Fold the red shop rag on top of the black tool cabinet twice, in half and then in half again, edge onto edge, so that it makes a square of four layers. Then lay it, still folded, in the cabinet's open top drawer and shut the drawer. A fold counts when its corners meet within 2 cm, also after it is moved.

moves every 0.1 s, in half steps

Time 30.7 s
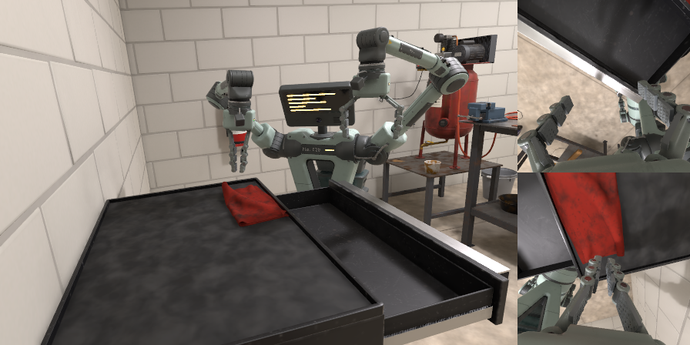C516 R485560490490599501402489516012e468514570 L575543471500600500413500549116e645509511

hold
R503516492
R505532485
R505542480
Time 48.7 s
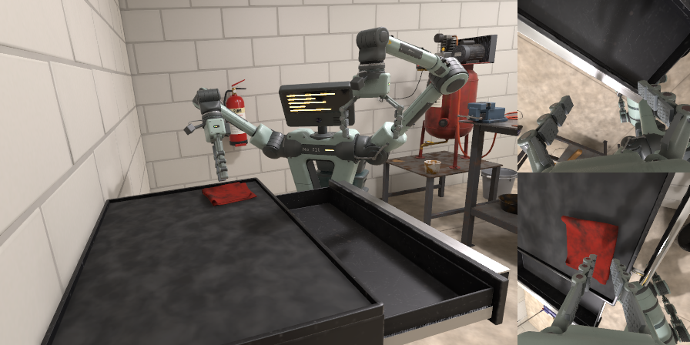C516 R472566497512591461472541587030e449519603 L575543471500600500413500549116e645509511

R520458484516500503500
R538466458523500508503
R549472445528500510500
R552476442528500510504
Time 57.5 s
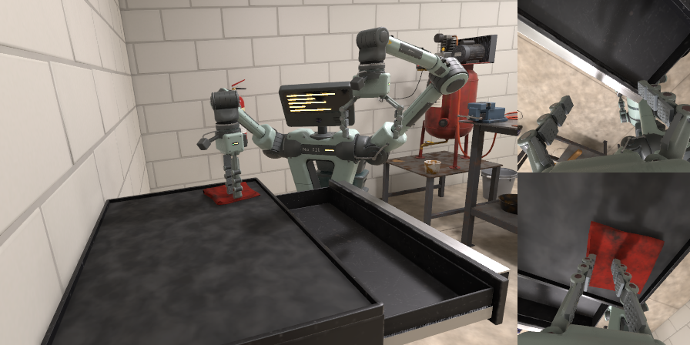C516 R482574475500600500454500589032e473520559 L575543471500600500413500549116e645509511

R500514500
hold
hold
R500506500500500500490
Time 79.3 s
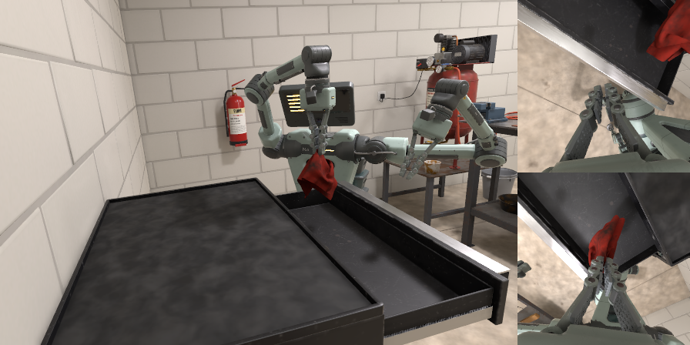C516 R543549480500600500417500555003e504510553 L601568471452587487422465552007e685570514

hold
hold
hold
hold
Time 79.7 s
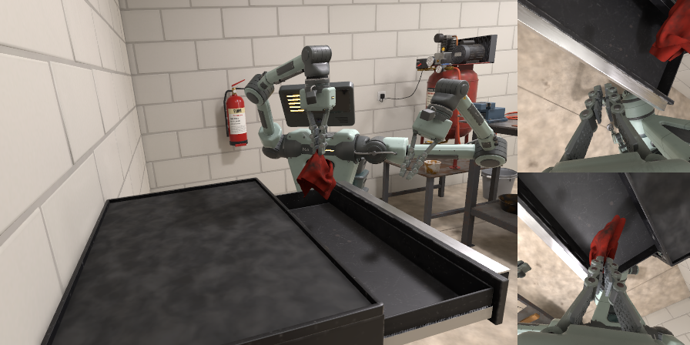C516 R543549480500600500417500555003e504510553 L601568471452587487422465552007e685570514

hold
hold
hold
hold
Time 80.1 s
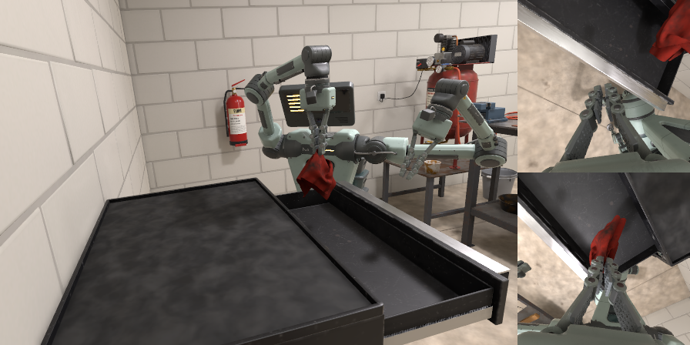C516 R543549480500600500417500555003e504510553 L601568471452587487422465552007e685570514

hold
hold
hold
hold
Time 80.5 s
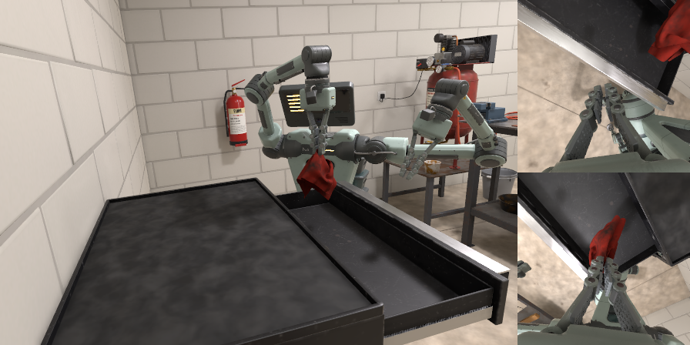C516 R543549480500600500417500555003e504510553 L601568471452587487422465552007e685570514

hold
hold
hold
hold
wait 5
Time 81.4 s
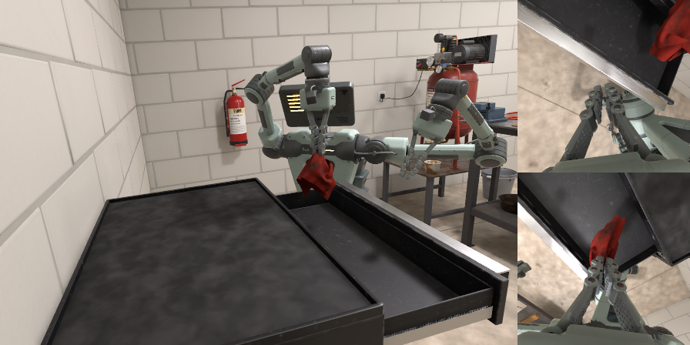C516 R543549480500600500417500555003e504510553 L601568471452587487422465552007e685570514

R500500500500506500500 L488492504494506500506
R501500498500512500500 L474486508485514499500
R501500496500514500500 L464480511481520500500
R501500496500516500500 L460476511478524501509
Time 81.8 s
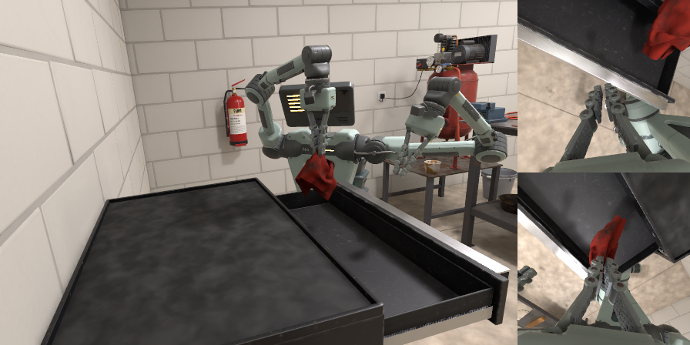C516 R543549480500600500421500561003e505510553 L596565472451586483427470562009e685565514

R501500496500518500500 L457476513478524501500
R501500496500520500500 L457476514478524503504
R501500496500518500500 L459476515479522505500
R499500496499518502500 L459474513480522508504
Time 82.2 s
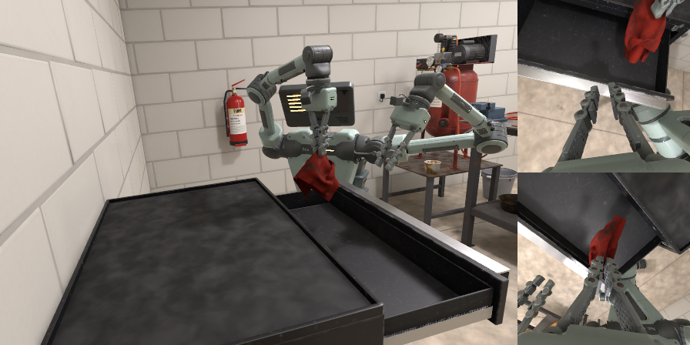C516 R543549479500600500430500572003e506511552 L586560475447582479440481578020e684558515

R499500496499518502500 L457474513480522508500
R501500496500518500500 L459476515480522508504
R501500496500518500500 L459476513481522510500
R501500496500518500500 L457474513483520513504
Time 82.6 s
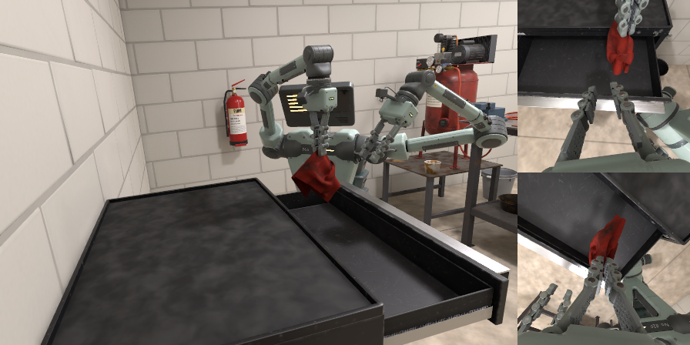C516 R543549478500600500441500581003e508511552 L577554478438575477456491589028e683554515

R502500494500518500500 L457474514483520513500
R501500496500518500500 L459476515485520514503
R501500496500516500500 L464478511486518514500
R501500496500514500500 L471482509490514511500
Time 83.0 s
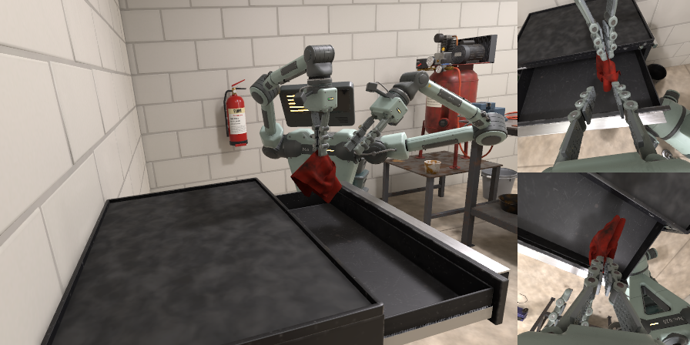C516 R543549477500600500452500588003e509511552 L567549481428565478470499595035e683552515

L483490507495508507500
L495498502
hold
hold
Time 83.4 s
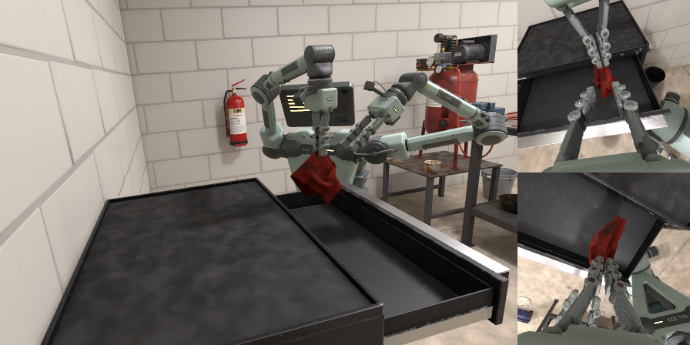C516 R544549477500600500455500589003e510511551 L565548482425563479473500596035e683552515

hold
hold
hold
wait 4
L486506497499500502507
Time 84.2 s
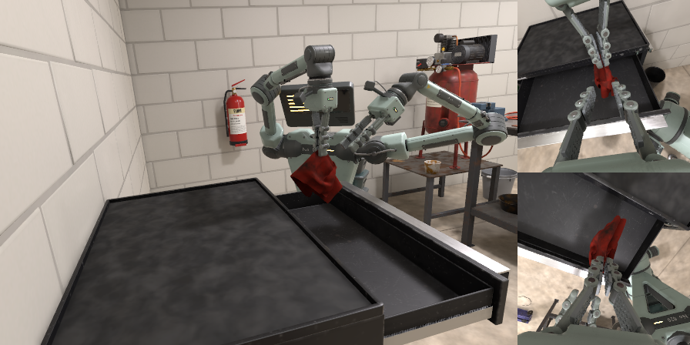C516 R544549477500600500455500589003e510511551 L565548482425562479473500596035e683552515

L470512496498500506516
L463516496497500508500
L463516496497500508518e493498489
L468516495498500506500
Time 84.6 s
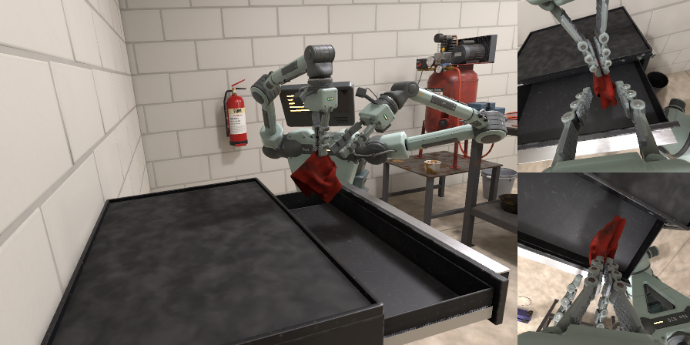C516 R544549477500600500455500589003e510511551 L557552481422559478473500596052e681550513

L470518494499500504500
L473516493
L475516493
L477518494
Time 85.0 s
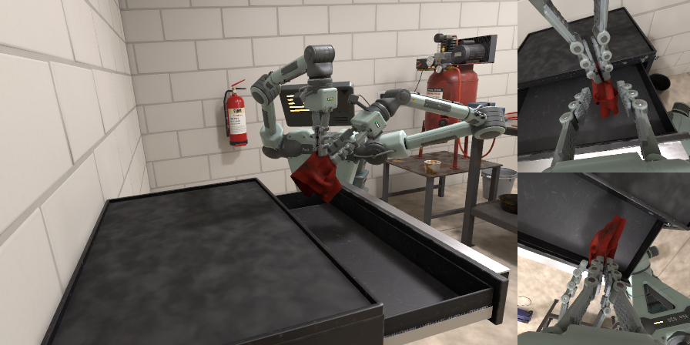C516 R544549477500600500455500589003e510511551 L551555479421558478473500596053e679546512

L479516495
L488508498
hold
hold
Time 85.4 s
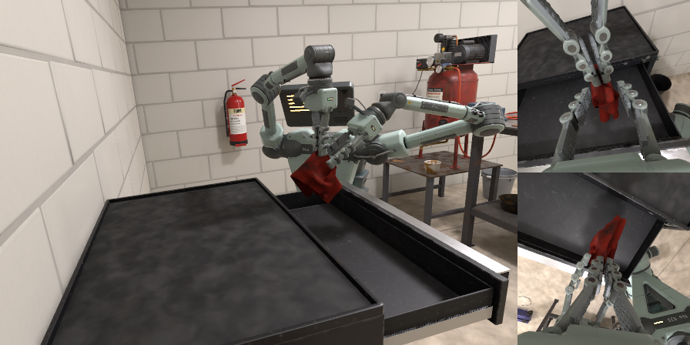C516 R544549477500600500455500589003e510511551 L549557478421557478473500596053e677544511

L501500498500500500460
L500500500500500500460
L500500500500500500460
hold
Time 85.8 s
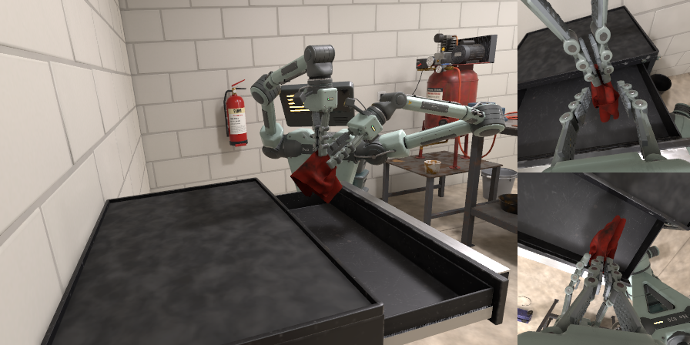C516 R544549477500600500455500589003e510511551 L549557478421557478473500596052e677544511

hold
L500500500500500500460
hold
hold
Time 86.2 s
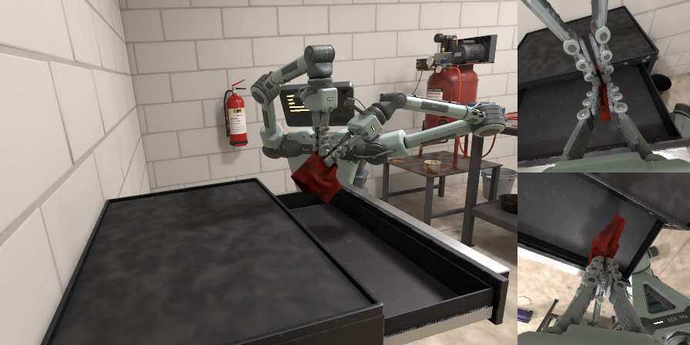C516 R544549477500600500455500589003e510511551 L549557478421557478473500596010e677544511

hold
hold
hold
hold
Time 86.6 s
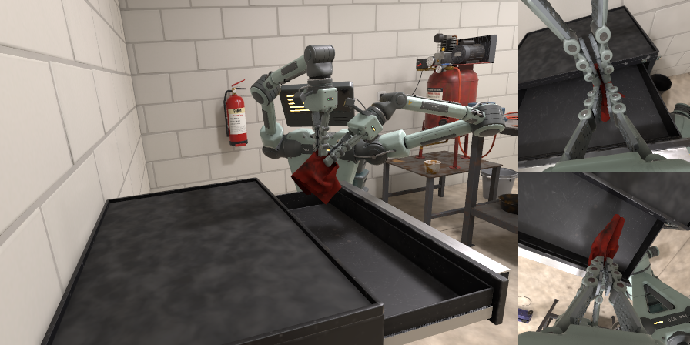C516 R544549477500600500455500589003e510511551 L549557478421557478473500596010e677544511

hold
hold
hold
hold
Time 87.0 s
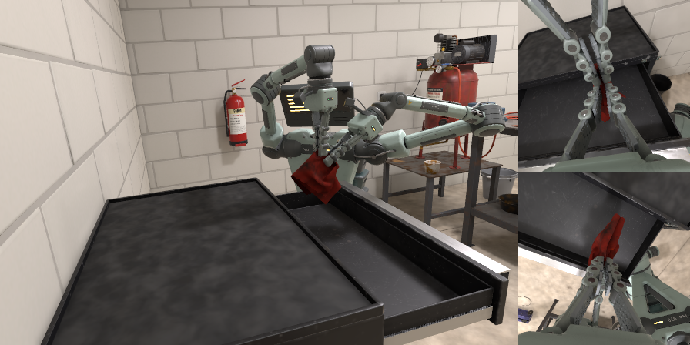C516 R544549477500600500455500589003e510511551 L549557478421557478473500596010e677544511

hold
hold
hold
L506510502
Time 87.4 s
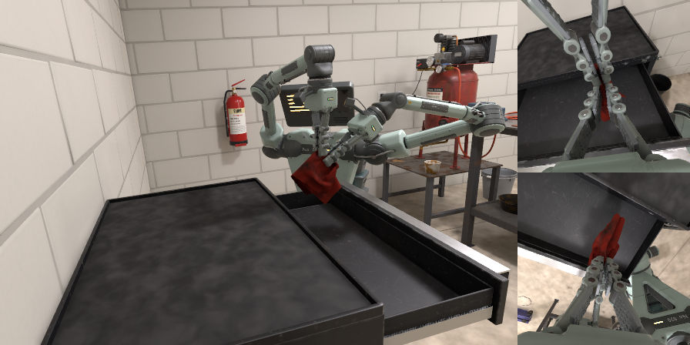C516 R544549477500600500455500589003e510511551 L549557478421557478473500596010e677544511

L512518502
L516522503
L515524505
L515524505
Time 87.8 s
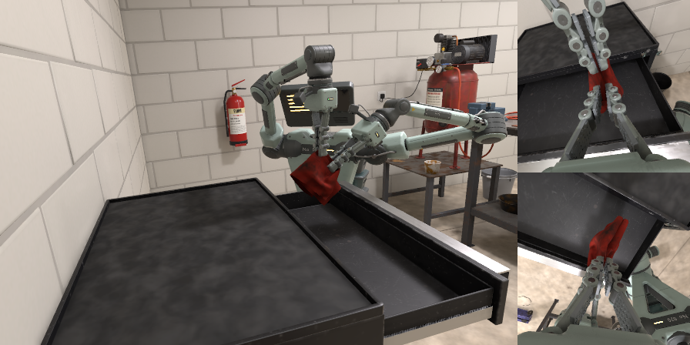C516 R544549477500600500455500589003e510511551 L552562479421557478473500596010e680550511

L516524503
L516524503
L516522503
L515522505
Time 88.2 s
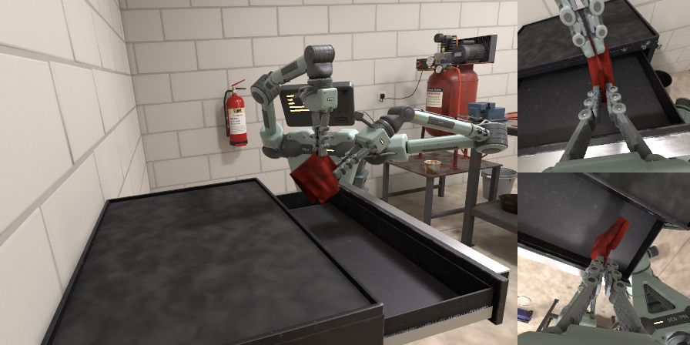C516 R544549477500600500455500589003e510511551 L556567480421557478473500596010e683558512

L515524505
L514524503
L511522504
L508512503
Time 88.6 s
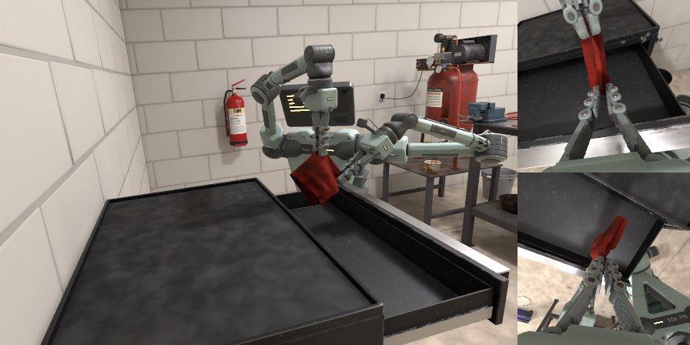C516 R544549477500600500455500589003e510511551 L559572481421557478473500596010e684567513

hold
hold
hold
hold
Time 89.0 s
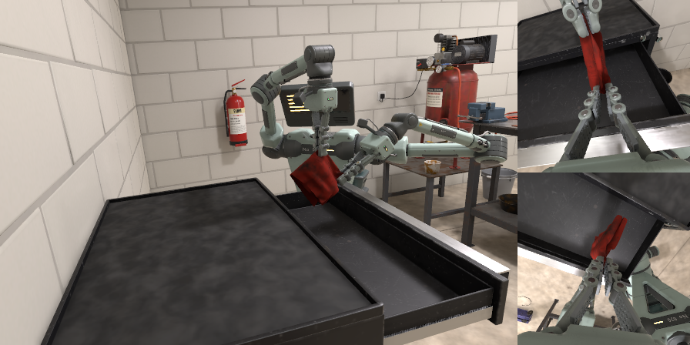C516 R544549477500600500455500589003e510511551 L559572481421557478473500596009e684568513

hold
hold
hold
hold
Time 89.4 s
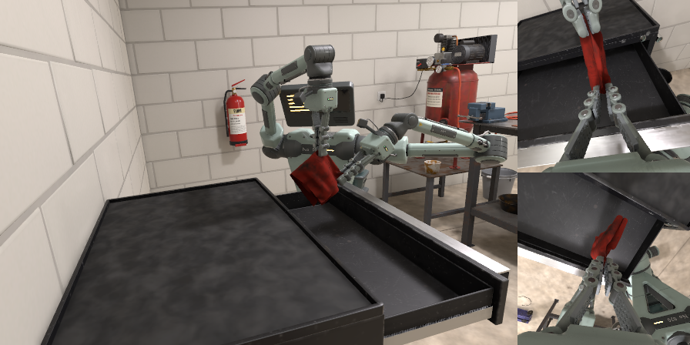C516 R544549477500600500455500589003e510511551 L559572481421557478473500596009e684568513

hold
L500500500500500500515
hold
hold
hold
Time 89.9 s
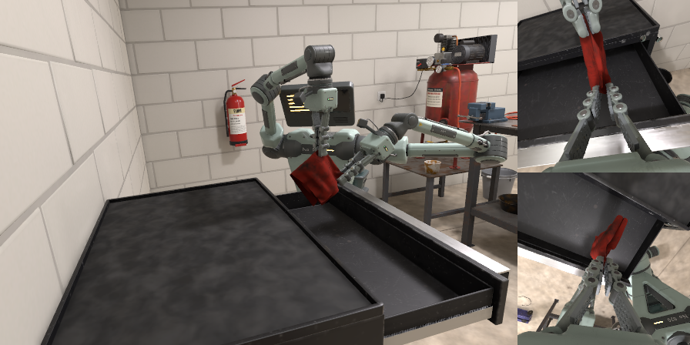C516 R544549477500600500455500589003e510511551 L559572481421557478473500596017e684568513

hold
hold
L508494503
L520484505
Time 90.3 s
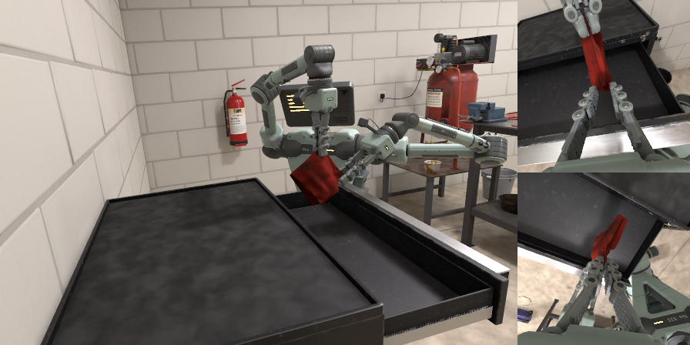C516 R544549477500600500455500589003e510511551 L560571482421557478473500596025e685568513

L527474507500500500506
L529466508
L529456508500500500508
L525446507
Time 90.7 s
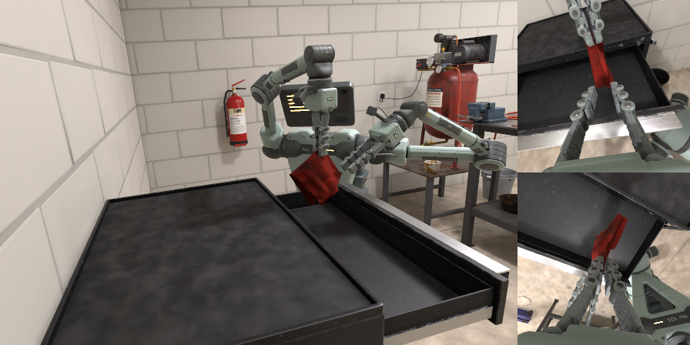C516 R544549477500600500455500589003e510511551 L567563483421557478473500596032e685573514

L521444505502500501505
L518448504
L511464504
L504484501
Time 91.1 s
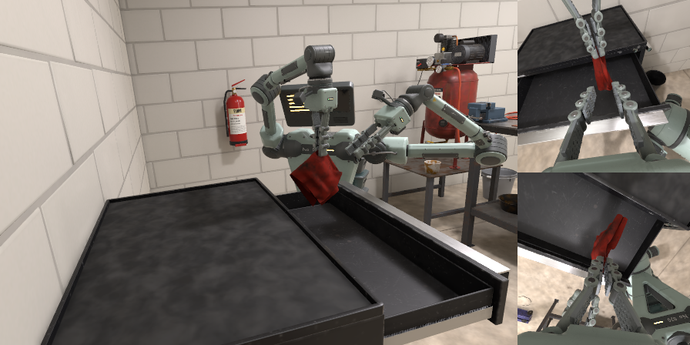C516 R544549477500600500455500589003e510511551 L570553484421557478473500596034e685568514

hold
hold
hold
hold
hold
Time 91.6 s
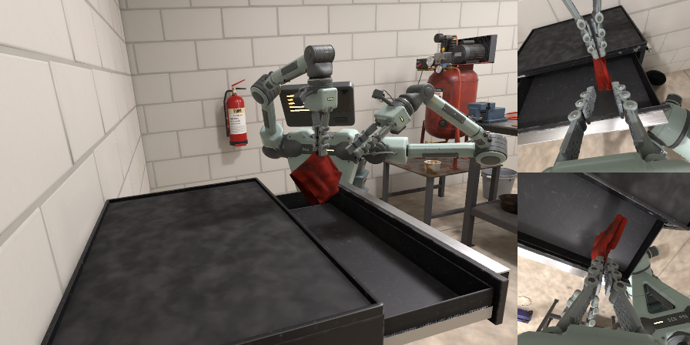C516 R544549477500600500455500589003e510511551 L570553484421557478473500596034e685568514

hold
hold
hold
R501502492499480502500 L523500500501492492496
R500504483498456506500 L549502498505482485488
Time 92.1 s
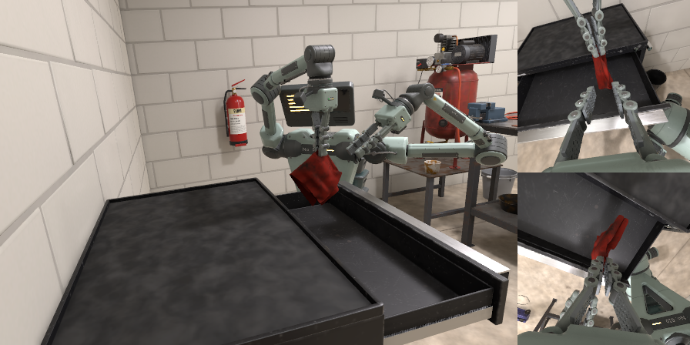C516 R543549476499600500449500586003e510512551 L572553484423559476471500596034e685568514

R500506477495438507500 L567510490514472479500
R499506472495426507500 L577522480524464474482
R500506470495422507500 L571532472534462476500
R500506470493420508500 L561540464541462480480
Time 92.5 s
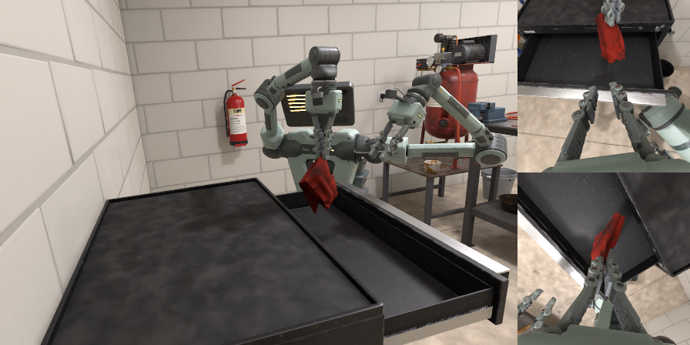C516 R543551470495600495413498548003e513516547 L587557480441575471448491585020e685568515

R500508470494420506500 L554544460545460486500
R500508470494420506500 L550542460547460493500
R498508470495420507500 L542538466540464499500
R496508469497422508500 L532530475531472502500
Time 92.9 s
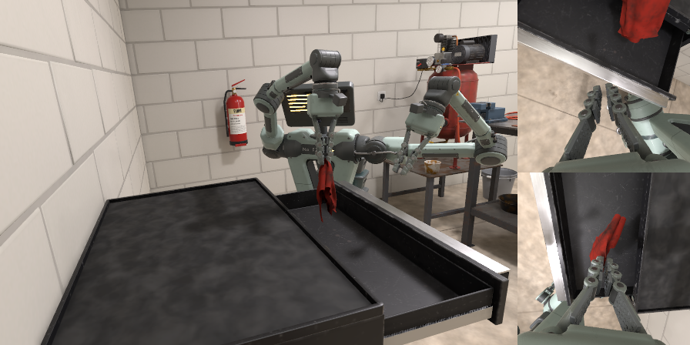C516 R543552464495599488401494489003e512519544 L598566472451586483426469560010e685569514

R496510469497422509500 L517516487516484502500
R494510468495422513500 L506504496504494499503
R491510471497422516500
R492510470496424518500
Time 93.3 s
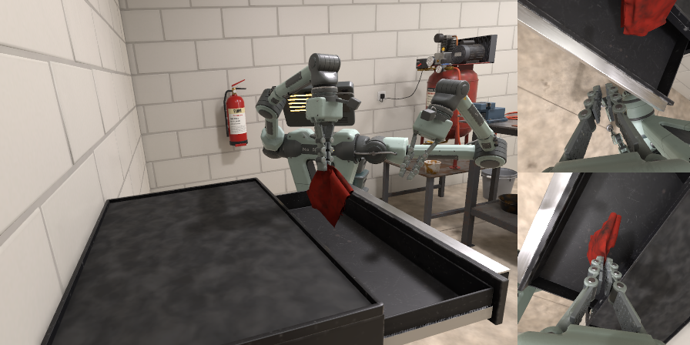C516 R542555457495598483425485435003e513523541 L601568470452586486422464551011e685570514

R492512468491424518500
R490512469490424518500 L500500500500500500495
R488512468486422516500e461496508
R489518471484424516500e448496509
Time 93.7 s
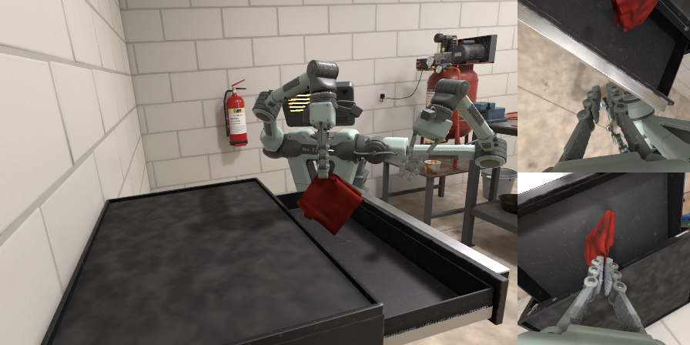C516 R540558450495596472476471407003e509524541 L601568470452586486422465551013e685570514

R491528482485436512500e435500511
R495538496489450507500
R498542516495470502500
R501540534
